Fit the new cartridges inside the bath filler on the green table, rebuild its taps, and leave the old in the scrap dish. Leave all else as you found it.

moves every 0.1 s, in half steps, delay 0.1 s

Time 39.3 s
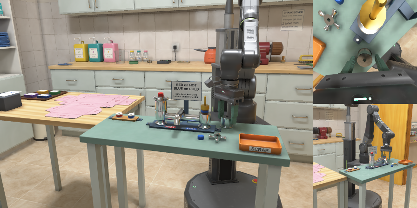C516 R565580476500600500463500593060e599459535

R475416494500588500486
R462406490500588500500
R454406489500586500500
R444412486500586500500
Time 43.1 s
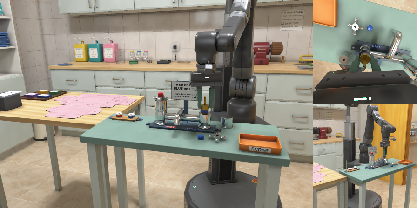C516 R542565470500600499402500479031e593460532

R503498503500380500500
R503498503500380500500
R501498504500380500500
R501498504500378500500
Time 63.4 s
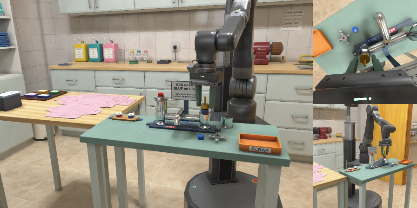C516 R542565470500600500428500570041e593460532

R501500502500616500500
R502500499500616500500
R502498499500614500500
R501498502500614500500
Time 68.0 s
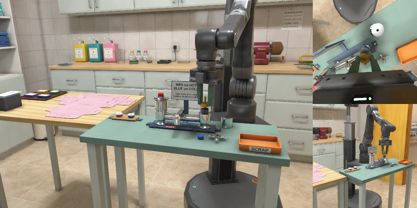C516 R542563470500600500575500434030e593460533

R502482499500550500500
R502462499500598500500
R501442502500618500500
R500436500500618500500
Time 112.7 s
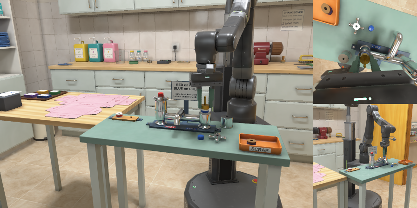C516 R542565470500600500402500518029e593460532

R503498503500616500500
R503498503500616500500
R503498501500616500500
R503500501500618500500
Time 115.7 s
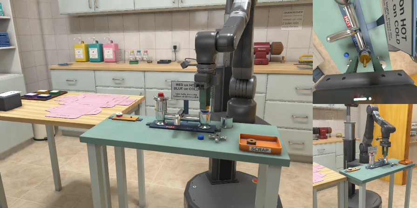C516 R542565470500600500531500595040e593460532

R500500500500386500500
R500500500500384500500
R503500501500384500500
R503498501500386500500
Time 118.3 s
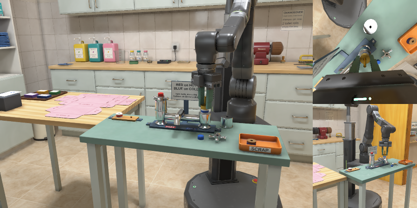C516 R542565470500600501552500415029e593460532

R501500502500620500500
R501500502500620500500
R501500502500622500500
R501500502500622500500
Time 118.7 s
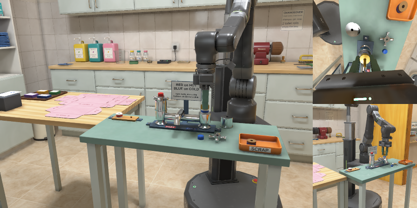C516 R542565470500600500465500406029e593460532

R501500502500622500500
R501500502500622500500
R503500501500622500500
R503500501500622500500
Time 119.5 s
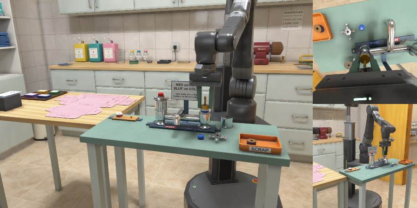C516 R542565470500600500416500555029e593460532

R503500501500620500500
R503500501500620500500
R503500501500622500500
R503500501500622500500
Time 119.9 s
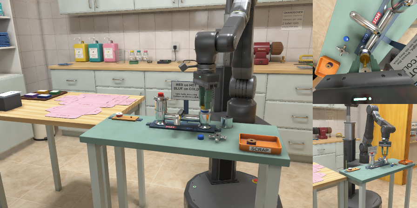C516 R542565470500600500479500598029e593460532

R503500501500622500500
R503500501500622500500
R503500501500622500500
R503500501500622500500
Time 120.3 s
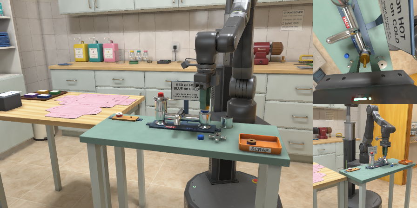C516 R542565470499600500563500578029e593460532

R503500501499622498500
R503500501500616500500
R503500501500588500500
R503500501500556500500
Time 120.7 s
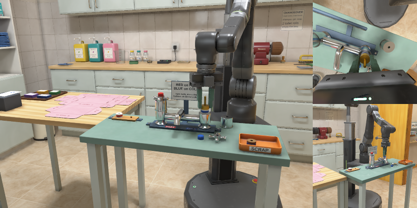C516 R542565470499600500600501494029e593460532

R503500501499530498490
R503500501499512498490
R503500501500506500490
hold
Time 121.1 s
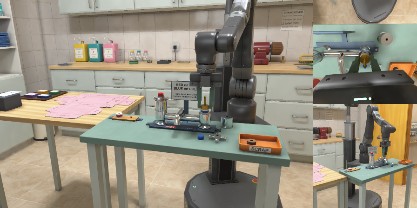C516 R542565470500600500598500478031e593460532

hold
R503500501500502500500
hold
hold
R503500501500502500516
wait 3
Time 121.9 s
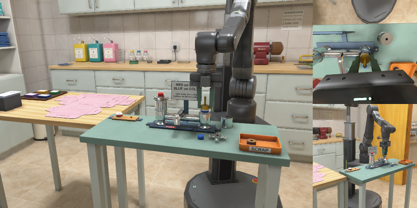C516 R542566470500600500597500477046e593460532

hold
hold
R500486500500478500500
R500468500500436500500
R505444502500408500514
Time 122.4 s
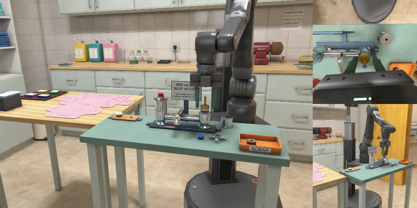C516 R542565470500600500598500482047e593460532

R513426506500398500500
R529434509500396500500
R550470514500396500500
R563514516500396500500
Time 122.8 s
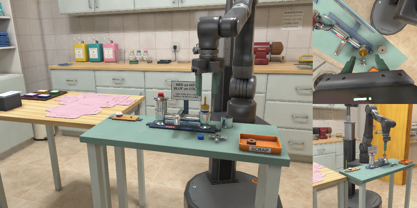C516 R546551471500600500581500559061e598458541

R565552517500396500500
R561570517499396498500
R550570514499398498500
R538560512500398500500
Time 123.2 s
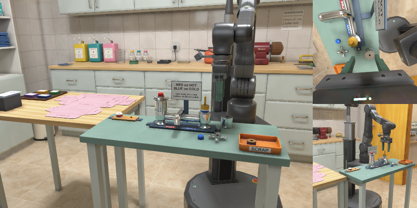C516 R559562475500600500517500599061e601458543

R528548507500396500500
R519536506500418500500
R510524503500460500500
R505512502
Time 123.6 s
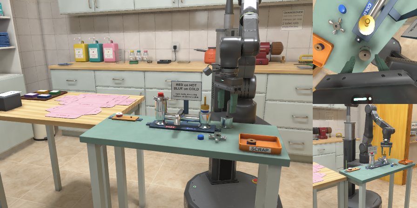C516 R564572476500600500455500589061e601458541

hold
hold
hold
R500522500
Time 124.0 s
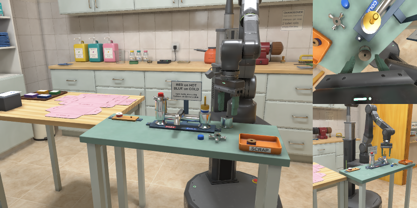C516 R565573476500600500454500589061e601458540

R500540500
R500542500
R501530502500500500472
R501518502
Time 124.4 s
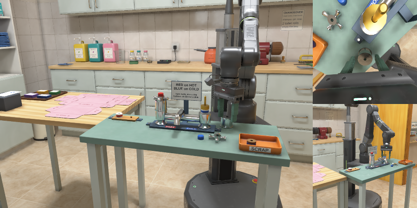C516 R564581476500600500454500589061e599459535

hold
hold
hold
hold
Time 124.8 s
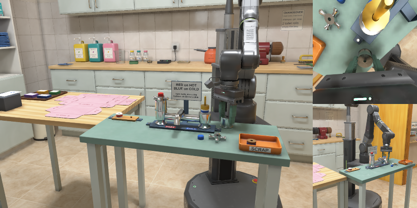C516 R564582476500600500454500589043e599459534

hold
R500480500
R498458501
R491430499
R482410496
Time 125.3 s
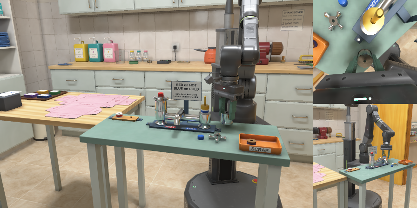C516 R564573476500600500454500589043e600458539

R468400492
R454400489
R442410485
R435424483
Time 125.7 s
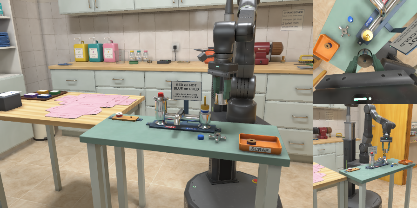C516 R554553473500600500454500589043e601457545

R435452483
R442480485
R462518490
R486546496
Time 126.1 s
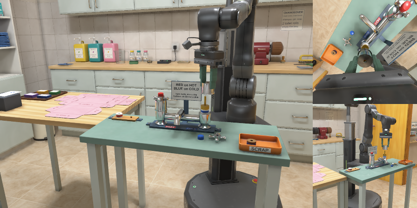C516 R542548470500600500454500589043e596459539

R498552501
R501544502
R503532501
R503522501
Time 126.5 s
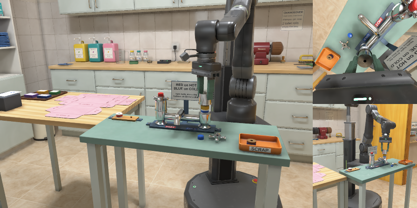C516 R542557470500600500454500589043e595459536

R503510501
hold
hold
R500512500
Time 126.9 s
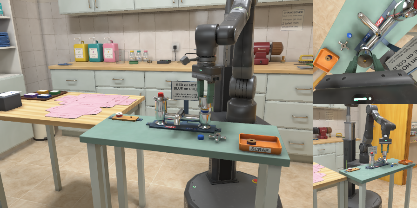C516 R542559470500600500454500589043e594460535

R500526500
R502530499
R503522501500500500517
R503512501
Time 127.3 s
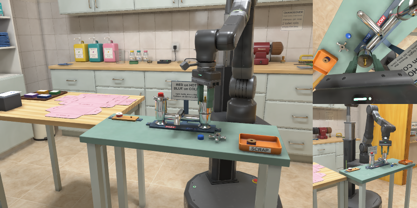C516 R542565470500600500454500589043e593460532

R501502502
hold
hold
hold
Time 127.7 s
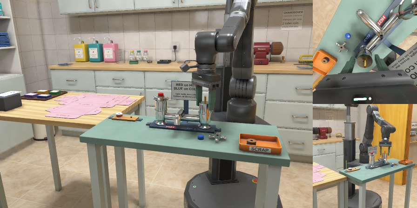C516 R542565470500600500454500589060e593460532

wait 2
R503480501
R502458499
R503432497
R504422488500500500495
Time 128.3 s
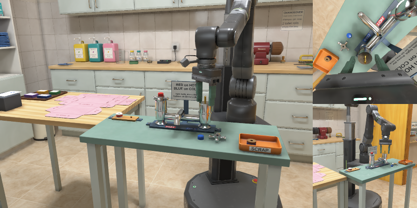C516 R542560470500600500454500589060e594460534

R511440466
R517474445
R520520431
R521556427
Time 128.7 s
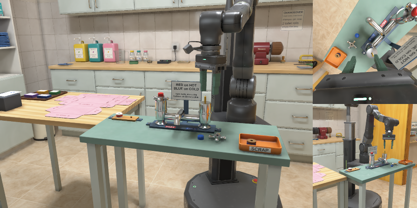C516 R545551459500600500454500589055e594460531

R519578434
R515580448
R511576466
R510568480
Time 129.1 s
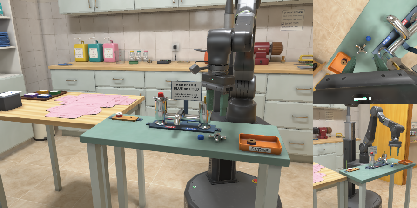C516 R548568448500600500454500589055e591465517

R505556490
R502542495
R502528499
R503516501
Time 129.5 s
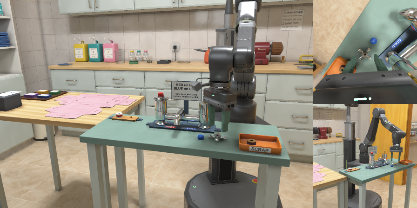C516 R549578446500600500454500589055e589468511

hold
R501502502
hold
hold
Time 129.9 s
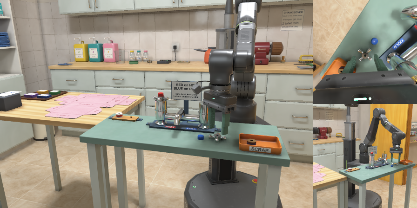C516 R549579446500600500454500589055e589468511

R501514502
R501530502
R501532502
R501524502500500500465
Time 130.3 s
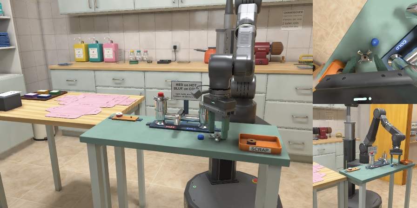C516 R548584446500600500454500589055e588470508

R501514504
hold
R503498501
hold
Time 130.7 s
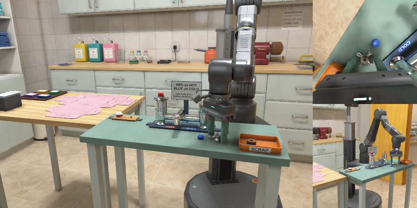C516 R549586446500600500454500589033e588470507

hold
hold
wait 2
R501482502
R501462502
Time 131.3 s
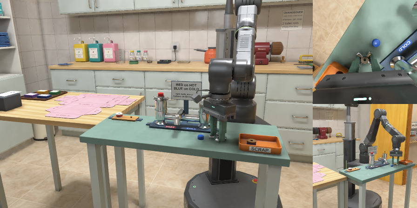C516 R549585446500600500454500589031e588470508

R498436507
R497418516
R494408530
R491408541
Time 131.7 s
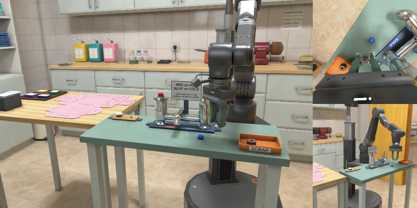C516 R548569449500600500454500589031e591465517

R486414551
R485424558
R484438563
R486454562
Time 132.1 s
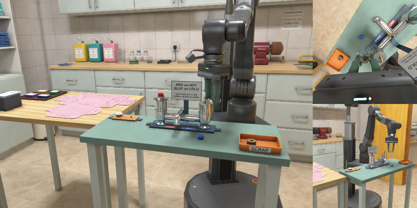C516 R545555459500600500454500589031e593461528

R486476556
R489496546
R493516528
R498528511
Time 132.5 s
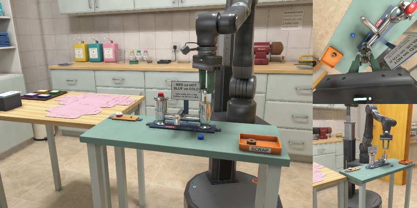C516 R542552470500600500454500589031e596459537

R501526502
R503518501
R503512501
hold
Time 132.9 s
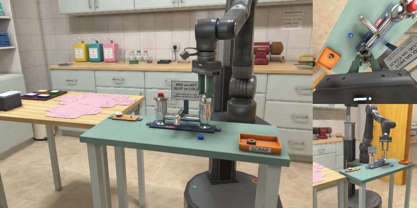C516 R542555470500600500454500589031e595459536

hold
R503520501
R503532501
R501536502
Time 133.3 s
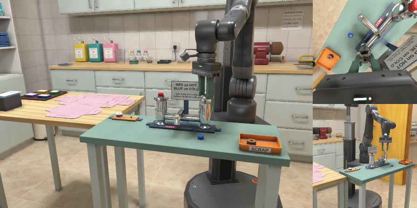C516 R542557470500600500454500589031e595459536

R501532502
R503522501
R503520501
hold
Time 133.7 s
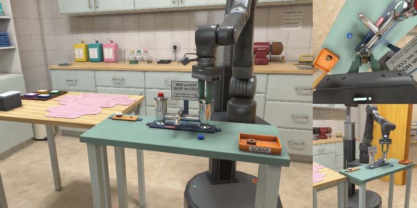C516 R542560470500600499454500589031e594460534

hold
R503506501
R503496501
R503494501
hold
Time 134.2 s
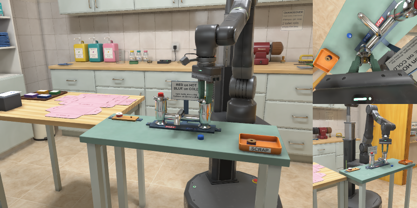C516 R542560470500600500454500589031e594460535

hold
R501496502
R501498502500500500524
hold
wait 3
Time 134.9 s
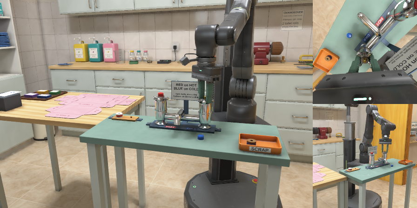C516 R542560470500600500454500589032e594460534

hold
R503496501
R503480501
R501462496500500500482
